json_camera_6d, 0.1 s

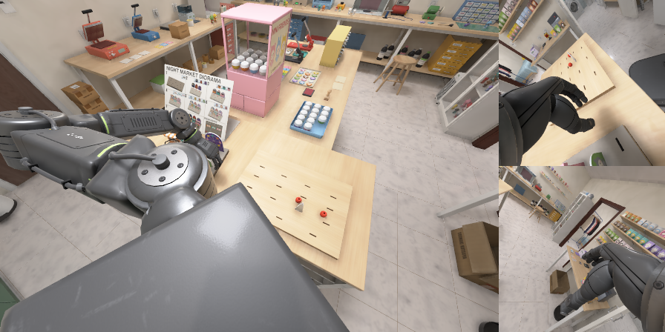R 550 203 51, 32 38 87, 77 -63 -1, 81, tips 13 -10 103, 18 89 104, 3 90 105, -11 90 102, -24 88 86. L -150 -5 655, -1 59 81, -94 -28 19, 31, tips 13 -17 104, 20 -61 106, 6 -61 106, -8 -34 55, -18 -33 50. Base. Head 57 54. Camera 1474, 0 -59 -80
{"right": {"position": [0.550, 0.203, 0.051], "rotation": [-0.543, -0.675, 0.500, 0.775, -0.632, -0.012], "gripper": 0.081, "thumb": [0.013, -0.010, 0.103], "index": [0.018, 0.089, 0.104], "middle": [0.003, 0.090, 0.105], "ring": [-0.011, 0.090, 0.102], "little": [-0.024, 0.088, 0.086]}, "left": {"position": [-0.150, -0.005, 0.655], "rotation": [-0.335, 0.761, -0.555, -0.942, -0.275, 0.191], "gripper": 0.031, "thumb": [0.013, -0.017, 0.104], "index": [0.020, -0.061, 0.106], "middle": [0.006, -0.061, 0.106], "ring": [-0.008, -0.034, 0.055], "little": [-0.018, -0.033, 0.050]}, "base": [0.000, 0.000, 0.000], "head": [0.994, 0.935]}

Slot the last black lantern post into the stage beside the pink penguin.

{"right": {"position": [0.550, 0.203, 0.051], "rotation": [-0.543, -0.676, 0.499, 0.775, -0.631, -0.012], "gripper": 0.081, "thumb": [0.013, -0.010, 0.103], "index": [0.018, 0.089, 0.104], "middle": [0.003, 0.090, 0.105], "ring": [-0.011, 0.090, 0.102], "little": [-0.024, 0.088, 0.086]}, "left": {"position": [-0.074, 0.020, 0.635], "rotation": [-0.657, 0.608, -0.446, -0.754, -0.527, 0.392], "gripper": 0.031, "thumb": [0.013, -0.017, 0.105], "index": [0.020, -0.061, 0.106], "middle": [0.006, -0.061, 0.106], "ring": [-0.008, -0.034, 0.055], "little": [-0.018, -0.033, 0.049]}, "base": [0.000, 0.000, 0.000], "head": [0.991, 0.935]}
